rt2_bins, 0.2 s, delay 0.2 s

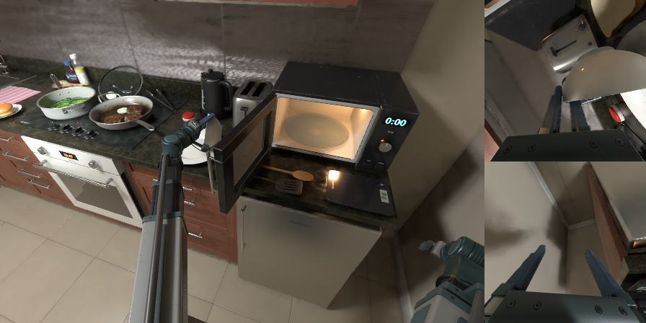R 537 -432 888, 51 -28 -82, 48 88 0, 80. L 787 413 1072, 99 -17 -5, 2 37 -93, 13. Camera 42 27 1553, 71 24 -66, 32 -95 0

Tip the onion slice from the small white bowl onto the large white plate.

0 128 128 128 128 128 128 0 126 141 130 102 130 127 255
